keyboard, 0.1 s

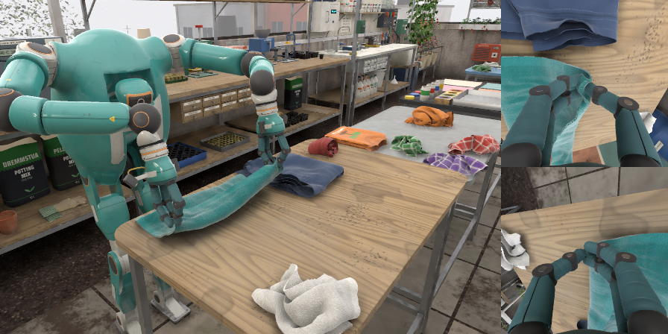R -178 431 707, 25 94 -24, -66 34 67, 0, tips 0 -7 144, 12 7 146, -12 4 146. L 73 403 962, 18 97 -16, 73 -24 -63, 0, tips 0 7 143, 12 -10 146, -12 -9 145. Base. Camera 1317, 0 39 92, 100 1 0

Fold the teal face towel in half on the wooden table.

R> d3 f3 s2 i1 L> d3 f3 s2
